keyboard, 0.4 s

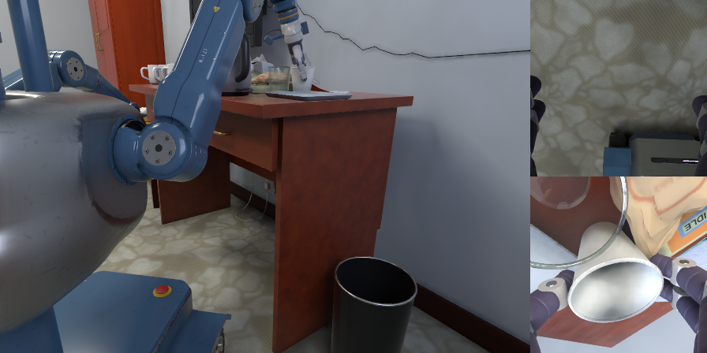R 112 -2 1018, 31 92 25, -1 -26 97, 63, tips 0 -45 146, 12 34 147, -12 38 147. L -508 380 1181, 0 100 0, 99 0 -17, 126, tips 0 75 145, 12 -74 147, -12 -74 147. Camera 825, 0 32 95, 100 -1 0

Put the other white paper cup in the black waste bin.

R> d10 r35 s10 x15
